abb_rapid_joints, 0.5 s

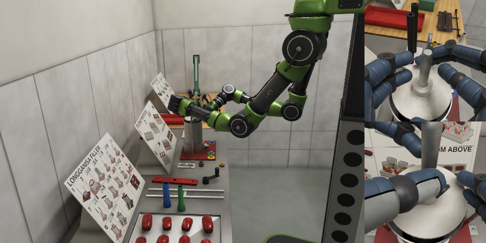R joints -1 5 103 56 -75 43, 647 -87 1006, 83 28 -49, 37 -92 11, 76, tips 0 -47 145, 12 43 147, -12 49 147. L joints -9 28 74 73 -103 26, 648 -81 1058, 37 -83 -42, -91 -41 1, 28, tips 0 23 146, 12 -22 147, -12 -22 147. Torso joints 687. Base. Camera -4 1304 1567, 43 -83 -36, -90 -44 -5
T_ROB_R: MoveAbsJ [-1.0,4.5,102.8,55.7,-74.8,43.3], vmax, fine, tool0;
T_ROB_R: g_MoveTo 75.5;
T_ROB_R: Set_thumb [0.0,-46.9,145.3];
T_ROB_R: Set_index [11.5,42.8,146.8];
T_ROB_R: Set_middle [-11.5,48.7,146.6];
T_ROB_L: MoveAbsJ [-9.1,28.2,74.3,73.4,-102.6,26.0], vmax, fine, tool0;
T_ROB_L: g_MoveTo 27.7;
T_ROB_L: Set_thumb [0.0,22.9,145.5];
T_ROB_L: Set_index [11.5,-21.9,146.6];
T_ROB_L: Set_middle [-11.5,-21.8,146.5];
Set_torso [687.1];
Set_base [0.0,0.0,0.0];

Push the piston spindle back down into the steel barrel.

T_ROB_R: g_MoveTo 60.6;
T_ROB_R: Set_thumb [0.0,-41.9,145.3];
T_ROB_R: Set_index [11.5,43.2,146.8];
T_ROB_R: Set_middle [-11.5,40.3,146.6];
T_ROB_L: MoveAbsJ [-9.2,28.2,74.3,73.3,-102.4,26.0], vmax, fine, tool0;
T_ROB_L: g_MoveTo 14.5;
T_ROB_L: Set_thumb [0.0,15.3,145.5];
T_ROB_L: Set_index [11.5,-14.4,146.7];
T_ROB_L: Set_middle [-11.5,-14.3,146.5];
Set_base [0.0,-0.1,0.0];
